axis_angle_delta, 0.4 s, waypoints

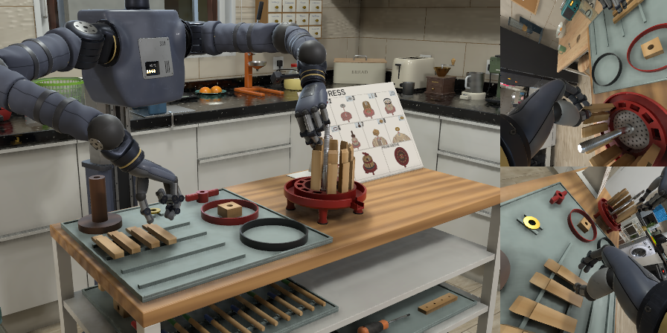R 484 -367 66, 13 -4 -99, 30 95 0, 30, tips 15 24 124, 24 69 125, 7 69 126, -10 40 66, -22 39 60. L 678 -32 195, 31 13 -94, -20 98 7, 3, tips 15 -38 125, 22 -57 123, 4 -56 121, -10 -40 66, -21 -39 59. Base. Camera 1328 -1183 499, -57 78 -27, 81 59 0

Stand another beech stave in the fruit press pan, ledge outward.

right position: 0.0 0.1 -0.7; gripper: 3.0; thumb: 0.0 0.0 0.0; middle: 0.0 0.1 0.0; ring: 0.0 0.0 0.0; little: 0.0 0.0 0.0
left position: 0.3 0.0 -0.4; rotation: 0.97 0.06 0.23 1.5; gripper: 0.0; thumb: 0.0 -1.3 -0.4; index: -0.1 0.6 -0.2; middle: 0.0 0.5 -0.2; ring: 0.0 0.0 0.0; little: 0.0 0.0 0.0
base: 0.0 0.0 0.0
